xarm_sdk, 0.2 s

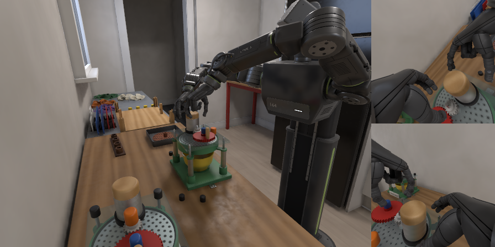R 487 -208 215, 6 62 -78, 100 1 8, 72, tips 13 -3 105, 20 81 106, 5 82 105, -8 34 55, -18 33 50. L 500 -118 245, 0 0 -100, -92 39 -1, 40, tips 13 -13 105, 20 -66 106, 5 -66 105, -9 -34 55, -18 -34 49. Base. Camera 917 503 480, -48 -81 -34, -85 52 -5
right.set_servo_cartesian([487.3, -208.0, 214.8, 174.1, -38.4, 94.0])
right.set_gripper_position(758)
right.move_thumb(13.0, -2.8, 104.5)
right.move_index(19.7, 81.4, 105.6)
right.move_middle(5.1, 81.9, 105.5)
right.move_ring(-8.1, 33.7, 55.2)
right.move_little(-17.5, 33.3, 49.6)
left.set_servo_cartesian([500.2, -117.6, 244.9, -179.7, 0.0, -113.2])
left.set_gripper_position(427)
left.move_thumb(12.5, -12.6, 104.6)
left.move_index(20.1, -65.6, 105.6)
left.move_middle(5.2, -65.8, 105.3)
left.move_ring(-8.7, -33.9, 55.3)
left.move_little(-18.3, -33.6, 48.6)
base.move(0.0, 0.0, 0.0)

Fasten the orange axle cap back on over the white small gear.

right.set_servo_cartesian([487.4, -207.9, 214.9, 174.1, -38.4, 94.0])
right.set_gripper_position(759)
right.move_thumb(12.8, -3.3, 104.5)
right.move_index(19.8, 81.4, 105.6)
right.move_middle(5.1, 82.1, 105.5)
right.move_ring(-8.1, 33.7, 54.9)
right.move_little(-17.3, 33.3, 49.8)
left.set_servo_cartesian([470.2, -106.6, 273.2, -179.8, 0.0, -124.2])
left.set_gripper_position(361)
left.move_thumb(12.5, -16.6, 104.6)
left.move_index(20.1, -62.6, 105.6)
left.move_middle(5.2, -63.8, 105.3)
left.move_ring(-8.8, -34.0, 55.7)
left.move_little(-17.5, -32.6, 50.3)
base.move(0.2, 0.0, 0.0)
